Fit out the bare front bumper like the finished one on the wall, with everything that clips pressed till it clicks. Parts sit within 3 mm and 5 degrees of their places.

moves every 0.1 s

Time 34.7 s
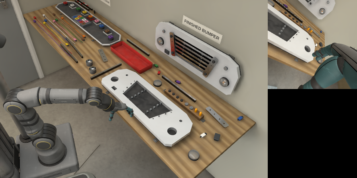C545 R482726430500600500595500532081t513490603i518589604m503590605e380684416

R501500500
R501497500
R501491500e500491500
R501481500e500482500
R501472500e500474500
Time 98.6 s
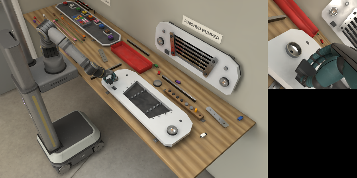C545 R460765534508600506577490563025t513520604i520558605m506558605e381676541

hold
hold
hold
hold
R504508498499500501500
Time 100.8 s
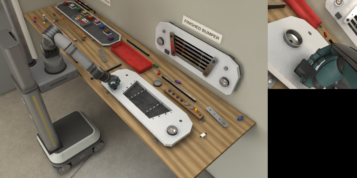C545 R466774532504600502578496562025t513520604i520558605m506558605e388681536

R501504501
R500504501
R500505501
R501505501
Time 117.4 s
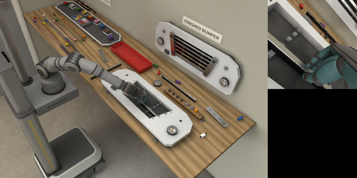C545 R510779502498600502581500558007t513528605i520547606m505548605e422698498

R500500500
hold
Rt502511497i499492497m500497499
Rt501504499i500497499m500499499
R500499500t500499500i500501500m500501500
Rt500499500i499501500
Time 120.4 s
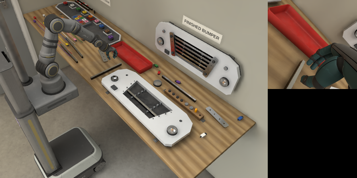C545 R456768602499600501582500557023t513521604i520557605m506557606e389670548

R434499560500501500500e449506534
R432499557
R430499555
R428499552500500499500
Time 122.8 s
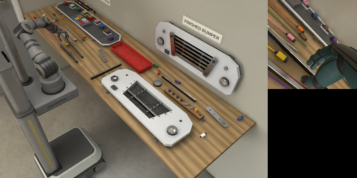C545 R361767658500600500583500555023t513521604i520557605m506557606e335694567

hold
hold
hold
R509504503
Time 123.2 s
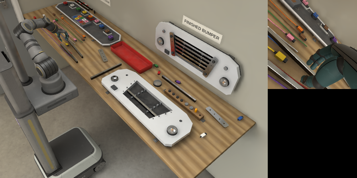C545 R361767658500600500583500555023t513521604i520557605m506557606e335694567

R517508507
R529515512
R537520515
R537525515500499501500
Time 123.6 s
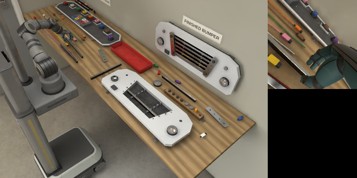C545 R370772661500600500583500555023t513521604i520557605m506557606e338696571

R532528513
R521530508
R512530504500500500500
R505528501
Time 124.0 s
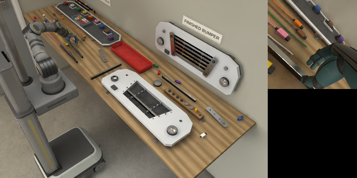C545 R376782664500600500583500556023t513521604i520557605m506557606e342702577

R502524500
R501516499
hold
hold
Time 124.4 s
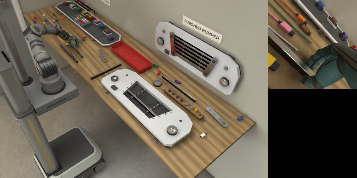C545 R376787664500600500583500556023t513521604i520557605m506557606e341705579

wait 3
Rt500502500i500498500m500497500
Rt500504500i500496500m500494500
Rt500504500
Rt500504500i500496500m500494499
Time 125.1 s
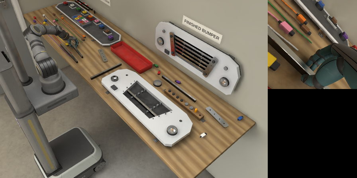C545 R376787664500600500583500556017t513524604i520555605m506552606e341705579

Rt500503500i500496500m500494499
Rt500503500i500496500m500495500
Rt500503500i500495500m500495500
Rt500499500i500495500m500501500
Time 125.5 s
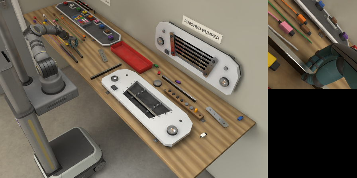C545 R376787664500600500583500556010t513526604i520550605m506548606e341705579

Ri500495500
Ri500495500
Rt500506499i500499499m500496499
Rt501512497i499498498m499493498
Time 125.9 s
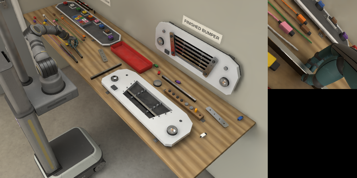C545 R376787664500600500583500556011t513524605i520546606m506549605e341705579

Rt501517495i499496497m499492497
Ri499494498
R501498500t501513496i499494498m500493497
R501487500
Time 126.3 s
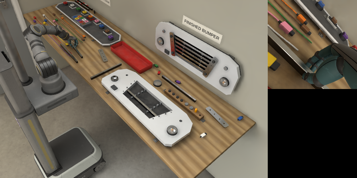C545 R376787664500600500583500556007t513527604i520547605m505547605e341705579

R502473499
R505453497
R511440493
R530444481500499500500
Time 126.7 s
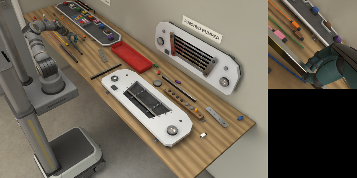C545 R377775664500600500583500556007t513527604i520547605m506547605e342698576

R550459468
R567478456500499500500
R574490450
R575497446500499500500
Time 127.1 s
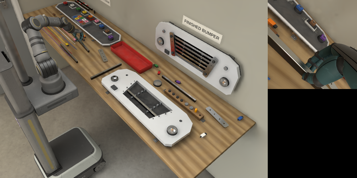C545 R396765652500600500582500557007t513527604i520547605m506547605e349685568

R574499443499499500500
R571500440499498500500
R569500438
R566500435
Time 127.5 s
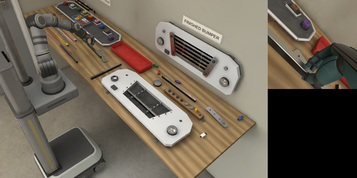C545 R419765633500600500581501558007t513527604i520547605m506547605e362675561

R563499433500499500500
R560499430
R556499429500498500500
R550499433
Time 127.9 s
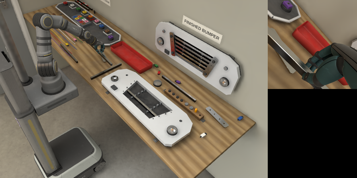C545 R439765610499600500581501559007t513527604i520547605m506547605e376669550

R543499438
R538498442e522495467
R535499442500499499500e517497470
R534498442t502513496m499492496e513498474
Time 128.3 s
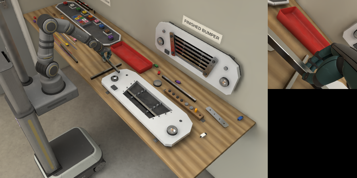C545 R451765591499600500580501560007t513527604i520547605m506547605e385666539

R534499438
R535499430500499500500
R535500423500499500500
R534500422
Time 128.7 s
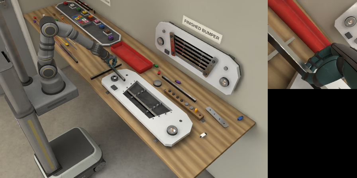C545 R462765569499600500579501561007t513527604i520547605m506546605e388666531

R529499428500499499500
R522499443
R515500459
R508500478499499500500
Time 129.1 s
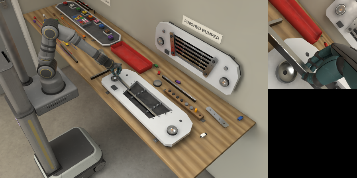C545 R470765549500600500579500562007t513527604i520547605m506546605e392667527

R504500490
hold
R501500499500500500500
hold
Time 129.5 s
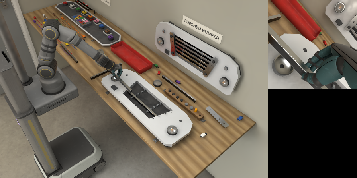C545 R471765546500600499578500562007t513527604i520547605m506546605e393667527

hold
hold
B502495500
B506486500
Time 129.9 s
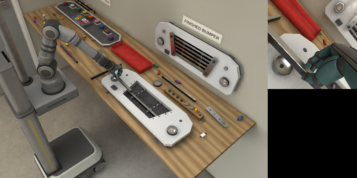C545 R471765546500600500578500562007t513527604i520547605m506546605e393667526

B512474500
B517462500
B521453499
B524446499
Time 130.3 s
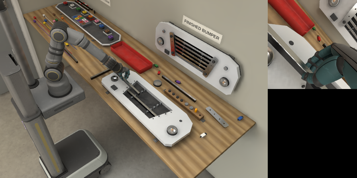C545 R486765538500600500578500562007t513527604i520547605m506546605e408667519

B526442500
B526441500
B525442499
B524446499
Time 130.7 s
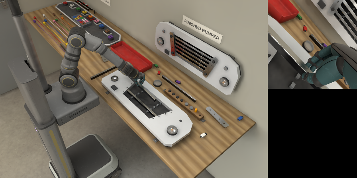C545 R507765527500600500578500562007t513527604i520547605m506546605e431667506

B522452500
R499499501 B518461500
B513471500
B507483500
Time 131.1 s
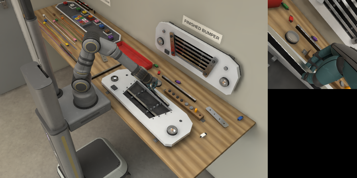C545 R527765516500600500579500562007t513527604i520547605m506546605e448667497

Rt500513496i499495498
hold
hold
hold
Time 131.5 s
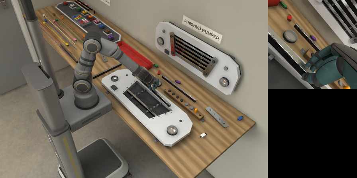C545 R527765516500600500578500562007t513527604i520547605m506546605e449667496

hold
R502506501500499500500
R502511501500497500500
R503515502500496500500
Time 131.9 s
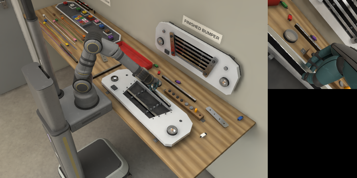C545 R528766516500600500578500563007t513527604i520547605m506546605e451668496

R504515501500496500500
R503511501
hold
hold
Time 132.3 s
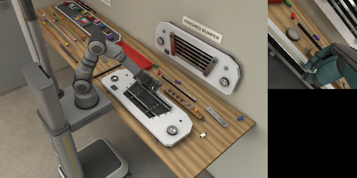C545 R529770516500600500576500565007t513527604i520547605m506546605e454669496

hold
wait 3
R499500500
hold
hold
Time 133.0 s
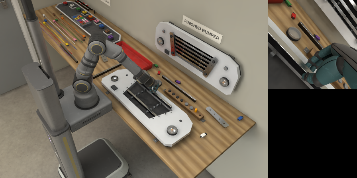C545 R528770516500600500576500566007t513527604i520547605m506546605e454669496

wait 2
R500502501
R500504501
R500506501
R500507500
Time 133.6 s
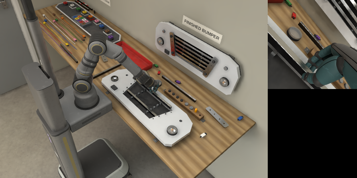C545 R528772517500600500576500566007t513527604i520547605m506546605e455670496

R500507500
R500507500
R500507500
R500506500t500513496i499496499m498492496
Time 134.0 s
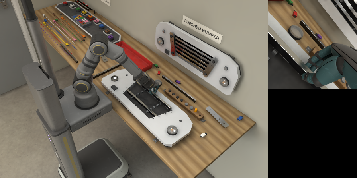C545 R528774517500600499576500566007t513527604i520547605m506546605e457670496

R499506499
R498504498
R497503497
R496502496
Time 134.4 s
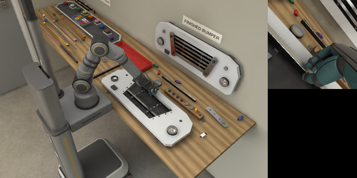C545 R528776516500600499576500566007t513527604i520548605m504546605e458671495

R496502497
R497502497
R498503498
R499505499
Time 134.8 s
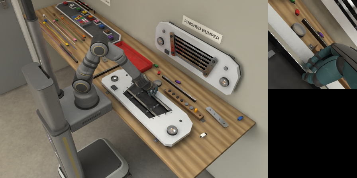C545 R527776515500600500576500566007t513527604i520548605m504546605e457671495

R500506500
R500506500
R501504500
hold
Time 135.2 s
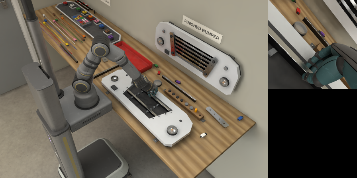C545 R526778515500600500576500566007t513527604i520547605m504546605e459671495

hold
hold
Rt500507498i500498499m500496498
Rt500501500i500501500m500500501
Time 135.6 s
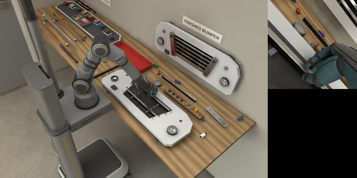C545 R526778515500600500575500566008t513526604i520547605m504546605e459671495

Rt500499500m500501500
Rt500499500i500502500m500502500
Rt500499500i500503500m500503500
R501499500t500498499i500503500m500504500
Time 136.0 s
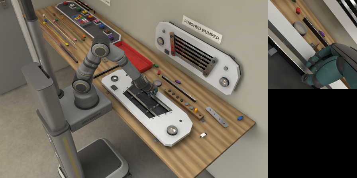C545 R526778515500600500576500566012t512524605i520550605m504546604e459671495

R500489500m500505501
R503478502i500502500m500505501
R515470509t500497500i500507500m500509501
R532469517500501500500t500499500m500507500
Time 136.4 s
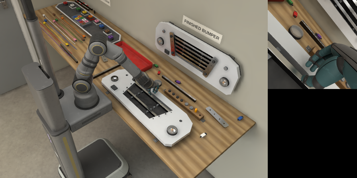C545 R529772516500600500575500566020t512522604i520554605m504554605e456670495

R551477527m501505500
R564488534500502500500
R568496537500503500500
R565499535
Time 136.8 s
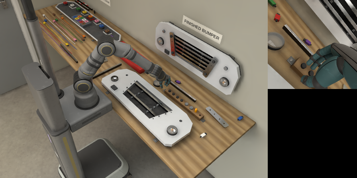C545 R548767526499600499577501564023t512521604i520557605m505557605e464675501

R552500529
R539500521501502499500
R523500513
hold
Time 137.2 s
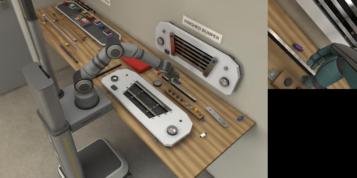C545 R561767533500600500578500562023t512521604i520557605m505557605e473683507

hold
hold
hold
R509506506
R518512513
